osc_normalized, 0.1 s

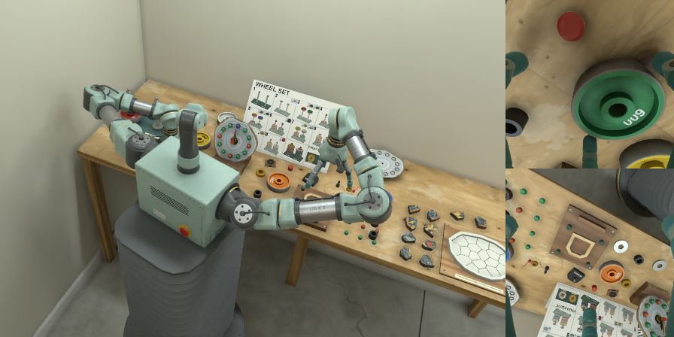R 355 -326 313, 0 0 -100, -17 99 0, 142, tips 0 -82 147, 71 41 147, -71 41 147. L 314 324 27, 0 0 -100, 13 99 0, 128, tips 0 72 146, 62 -36 147, -62 -36 146. Base. Camera -765 -637 1409, 63 33 -70, 55 -83 10

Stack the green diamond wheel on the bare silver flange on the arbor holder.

[0.000, 0.000, 0.000, 0.000, 0.000, 0.000, -1.00, 0.000, 0.000, 0.000, 0.000, 0.000, 0.000, 0.000, 0.000, 0.000, 0.000, 0.000, 0.000, 0.000, 0.000, 0.000, -0.78, 0.000, -0.019, 0.000, -0.013, 0.004, 0.000, 0.013, 0.006, 0.000, 0.000, 0.000, 0.000]
